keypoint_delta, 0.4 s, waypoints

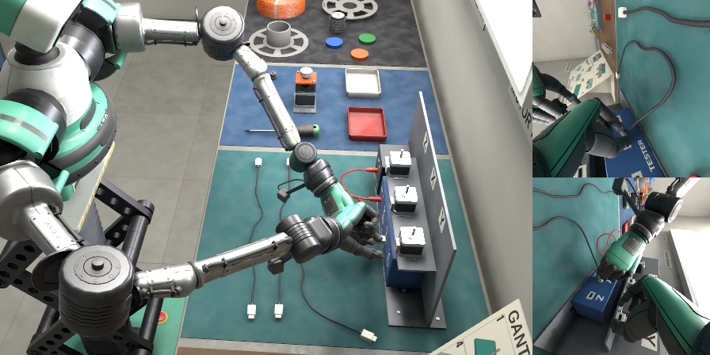R 205 836 704, 81 59 -7, 8 0 100, 13, tips 15 28 124, 15 67 126, 6 44 74, -10 41 66, -22 39 59. L 213 922 795, 81 59 -5, 8 -2 100, 0, tips 16 -36 125, 17 -51 125, 7 -44 68, -10 -41 61, -22 -40 55. Base. Camera 1840, 0 68 73, 100 0 0

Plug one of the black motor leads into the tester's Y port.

R490535466489499465502499472t500499500i499500500m500500500r500500499l500500499 L497500499502500516499500486t499510500i498484500m500500505r500500503l501501504 B500500500
